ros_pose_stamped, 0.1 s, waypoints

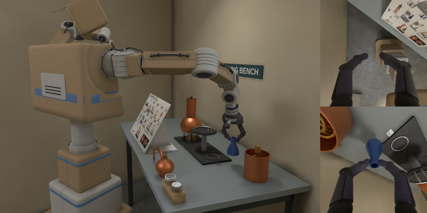R 449 -553 137, 34 2 -94, -7 100 0, 18, tips 0 -15 146, 0 19 146. L 406 278 352, 0 0 -100, 0 -100 0, 26, tips 0 22 146, 0 -21 147. Base. Camera -628 -974 525, 76 61 -21, 63 -78 -1
right_pose: {position: {x: 0.4489, y: -0.5531, z: 0.1369}, orientation: {x: -0.035, y: 0.985, z: 0.006, w: 0.171}}
right_gripper: {position: 0.0176}
right_thumb: {thumb_x: 0.0000, thumb_y: -0.0153, thumb_z: 0.1457}
right_index: {index_x: 0.0000, index_y: 0.0189, index_z: 0.1464}
left_pose: {position: {x: 0.4057, y: 0.2779, z: 0.3516}, orientation: {x: 1.000, y: 0.002, z: 0.002, w: 0.000}}
left_gripper: {position: 0.0264}
left_thumb: {thumb_x: 0.0000, thumb_y: 0.0219, thumb_z: 0.1458}
left_index: {index_x: 0.0000, index_y: -0.0210, index_z: 0.1467}
base: {forward: 0.0000, left: 0.0000, turn_left: 0.000}

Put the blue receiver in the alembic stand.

right_pose: {position: {x: 0.4509, y: -0.5015, z: 0.1268}, orientation: {x: -0.169, y: 0.970, z: 0.033, w: 0.171}}
right_gripper: {position: 0.0036}
right_thumb: {thumb_x: 0.0000, thumb_y: -0.0057, thumb_z: 0.1418}
right_index: {index_x: 0.0000, index_y: 0.0039, index_z: 0.1411}
left_pose: {position: {x: 0.4051, y: 0.2780, z: 0.3518}, orientation: {x: 1.000, y: 0.002, z: 0.003, w: 0.001}}
left_gripper: {position: 0.0262}
left_thumb: {thumb_x: 0.0000, thumb_y: 0.0220, thumb_z: 0.1458}
left_index: {index_x: 0.0000, index_y: -0.0203, index_z: 0.1467}
base: {forward: -0.0004, left: 0.0002, turn_left: 0.000}
